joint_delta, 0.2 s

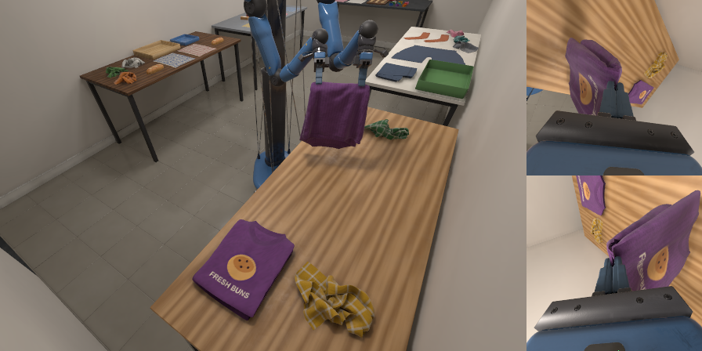R joints -35 14 129 -49 -111 -49, 501 -107 1248, 63 -41 -66, -51 42 -75, 5. L joints -13 33 107 13 -111 -106, 619 44 1251, 41 -31 -86, 69 -51 51, 4. Torso joints 841. Base. Camera 1466 -877 1798, -66 31 -68, 46 89 -4

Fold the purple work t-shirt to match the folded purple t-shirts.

R497500501497500500495 L501498504501499500496 B500500500
